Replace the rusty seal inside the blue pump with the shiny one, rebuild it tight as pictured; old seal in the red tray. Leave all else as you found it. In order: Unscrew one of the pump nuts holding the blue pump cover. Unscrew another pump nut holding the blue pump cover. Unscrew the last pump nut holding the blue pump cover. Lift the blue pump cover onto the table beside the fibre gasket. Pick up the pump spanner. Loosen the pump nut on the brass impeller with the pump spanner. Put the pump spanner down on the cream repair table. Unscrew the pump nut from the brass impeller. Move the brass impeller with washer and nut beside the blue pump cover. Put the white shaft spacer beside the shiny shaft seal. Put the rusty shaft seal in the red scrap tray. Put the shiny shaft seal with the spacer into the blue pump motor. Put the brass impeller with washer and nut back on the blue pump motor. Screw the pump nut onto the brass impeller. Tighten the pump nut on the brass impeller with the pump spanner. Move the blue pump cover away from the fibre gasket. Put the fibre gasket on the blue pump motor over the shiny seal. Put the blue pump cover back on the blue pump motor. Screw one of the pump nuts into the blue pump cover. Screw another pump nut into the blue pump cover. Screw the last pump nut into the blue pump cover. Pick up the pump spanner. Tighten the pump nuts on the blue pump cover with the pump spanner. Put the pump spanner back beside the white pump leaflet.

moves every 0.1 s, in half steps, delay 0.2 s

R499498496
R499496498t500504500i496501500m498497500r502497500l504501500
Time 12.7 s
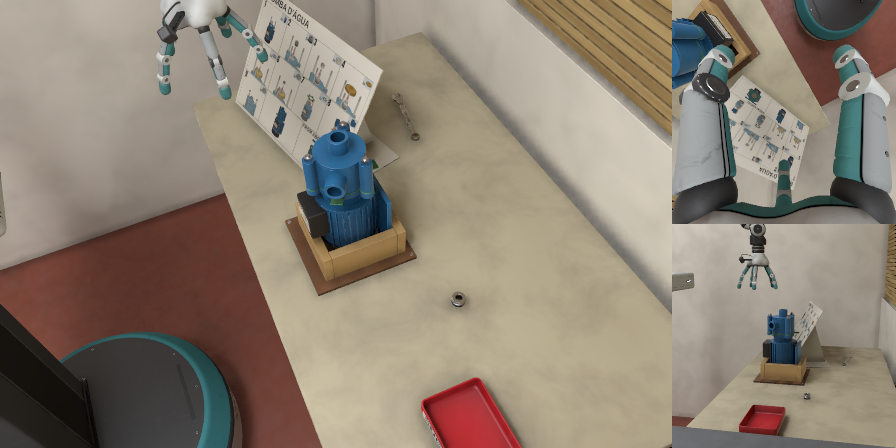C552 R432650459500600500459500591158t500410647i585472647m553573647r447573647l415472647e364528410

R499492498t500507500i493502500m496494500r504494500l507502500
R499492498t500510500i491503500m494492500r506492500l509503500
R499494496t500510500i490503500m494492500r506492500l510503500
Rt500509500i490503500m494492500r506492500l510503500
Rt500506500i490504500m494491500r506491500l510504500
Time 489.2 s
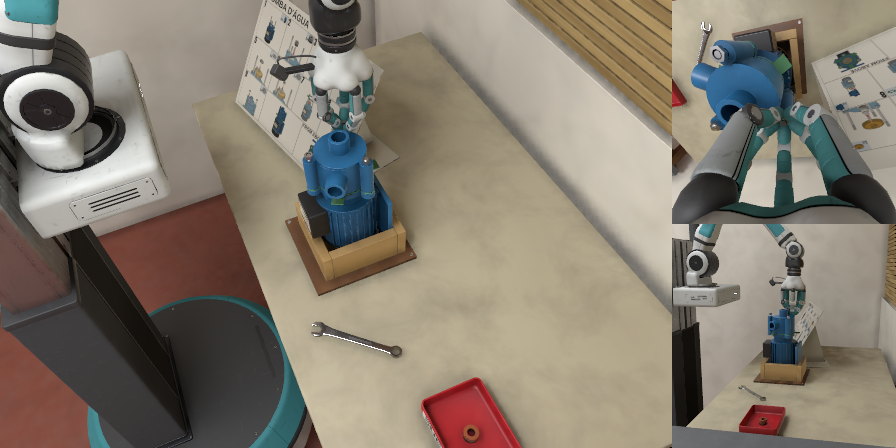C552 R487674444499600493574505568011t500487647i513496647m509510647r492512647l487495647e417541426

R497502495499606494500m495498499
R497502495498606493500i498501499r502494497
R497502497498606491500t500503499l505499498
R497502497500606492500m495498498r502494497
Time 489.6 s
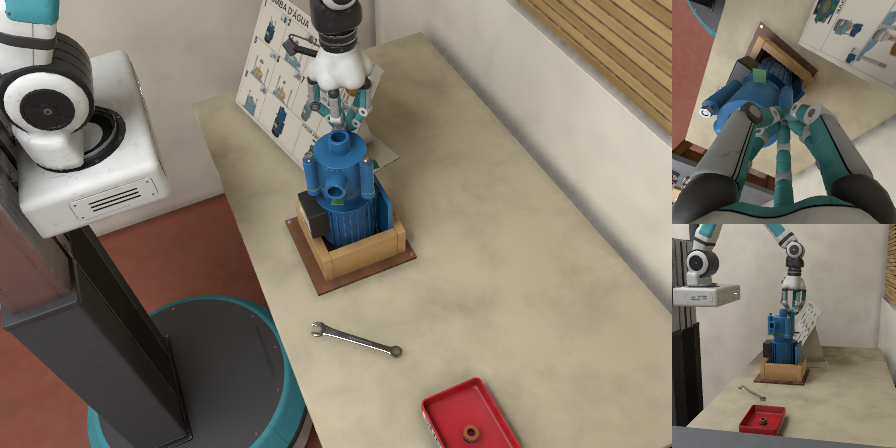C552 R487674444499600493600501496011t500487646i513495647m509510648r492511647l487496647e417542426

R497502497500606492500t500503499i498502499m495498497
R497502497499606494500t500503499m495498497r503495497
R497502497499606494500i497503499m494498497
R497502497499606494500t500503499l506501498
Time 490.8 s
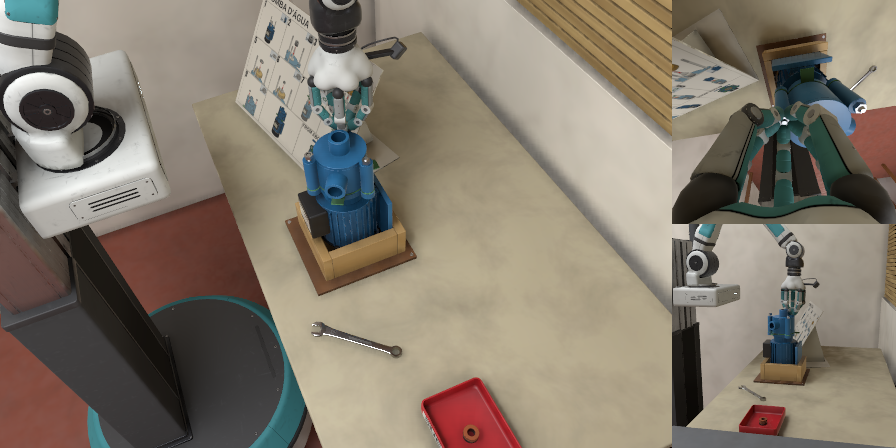C552 R487674444499600493428494431009t500487647i513495648m507510647r492510647l487496647e417542426

R499502496500504500500
Rm497495496
Ri493504496l508499497
R497500495m497494497r503496497
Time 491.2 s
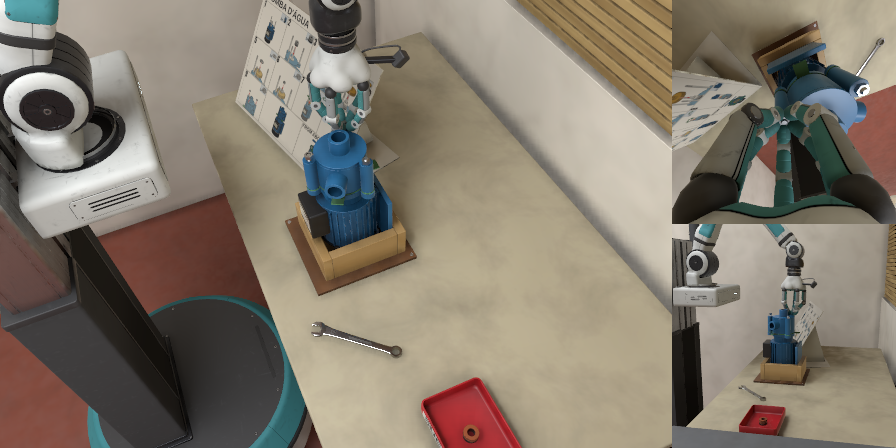C552 R487674444499600493417495444009t500487647i513495647m507511647r492510647l487497647e417542426

R497492495l509499497
R499486496500490500500i493505496
R499488498501452502500t500505497r504497498
R497494497501416506500t500503498i496502498m499498499r502499500l505501497
R499498498501400506500t500500499i500499500m501500501r500501501l500501500
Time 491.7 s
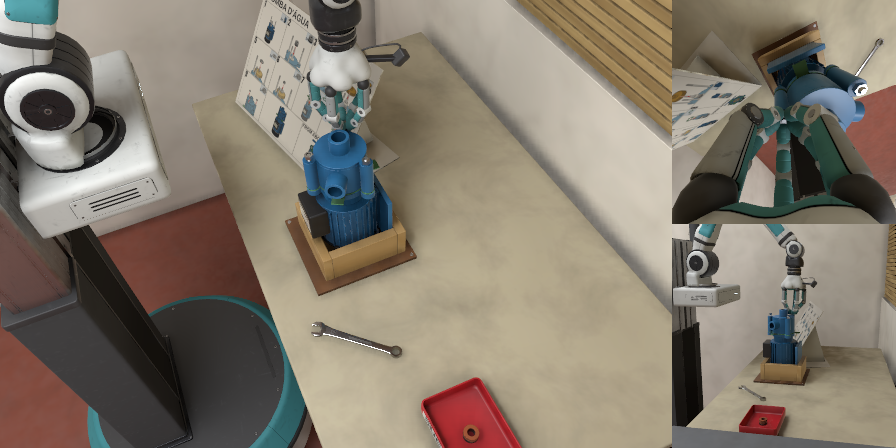C552 R487673444499600493419495442007t500487647i511497646m506509646r493508645l489495647e416541426

R500498498502396507500t500499501i501499501m501501501r500502501l499501500
R499498498502396507500r500501500l499501500
R499498498501396506500r500501500
R499498498501394506500
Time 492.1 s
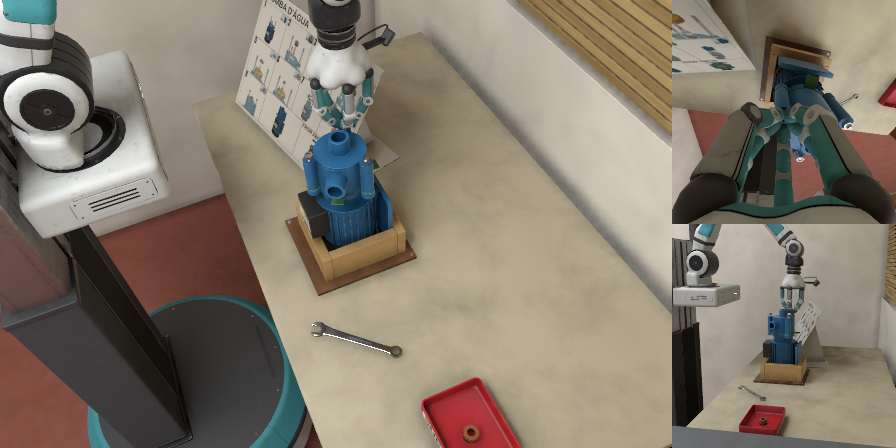C552 R487672444499600493475493403008t500487646i511496646m507510647r493509647l489496647e416541426

R499498498502394509500
R499500498502396509500
R499500498501396506500
R499498498501396506500
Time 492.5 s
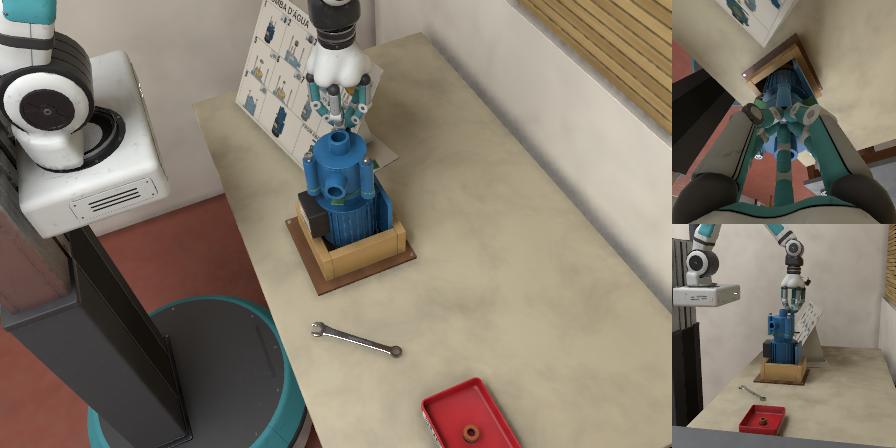C552 R487672444499600493551495414010t500487647i512496647m507511647r492510647l488496647e416541426

R499498498502396507500
R499498498502396509500
R499498498500396508500
R499498498501396506500
